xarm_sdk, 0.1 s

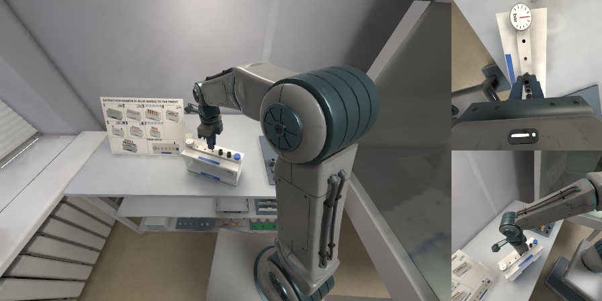R 428 299 195, -1 0 -100, 98 -20 -1, 17. Base. Camera 2 164 641, 66 12 -74, 17 -98 0
arm.set_servo_cartesian([428.4, 298.7, 194.9, -179.7, 0.0, 78.4])
arm.set_gripper_position(129)
base.move(0.0, 0.0, 0.0)

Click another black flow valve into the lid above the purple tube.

arm.set_servo_cartesian([427.9, 297.3, 190.1, -179.8, -0.1, 78.5])
arm.set_gripper_position(0)
base.move(-0.1, 0.0, 0.0)
